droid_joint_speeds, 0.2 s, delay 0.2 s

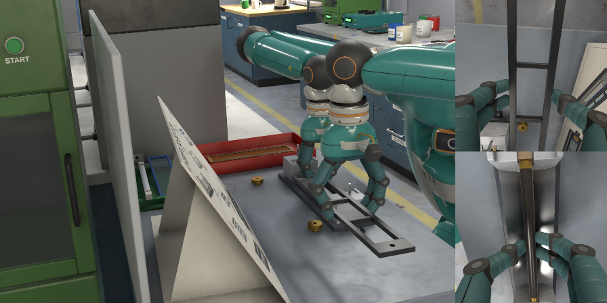R joints 123 73 -80 133 103 -84 105, 382 -146 870, 0 0 -100, 94 -33 0, 8, tips 0 -13 145, 12 12 146, -12 12 146. L joints 129 55 -79 83 -75 96 38, 569 115 944, 0 0 -100, 95 -33 0, 50, tips 0 33 145, 12 -34 146, -12 -34 146. Torso joints 350. Base. Camera 1183 711 1334, -52 -79 -32, -83 56 -6

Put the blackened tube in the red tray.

[0.29, 0.14, 0.16, -0.11, 0.40, -0.26, 0.01, 1.00, 0.000, 0.000, 0.000, 0.000, 0.000, 0.000, 0.000, 0.000, 0.000, 0.00, 0.00, 0.00, 0.00, 0.00, 0.00, 0.00, 0.72, 0.000, 0.000, 0.000, 0.000, 0.000, 0.000, 0.000, 0.000, 0.000, 0.001, 0.000, 0.000, 0.00]
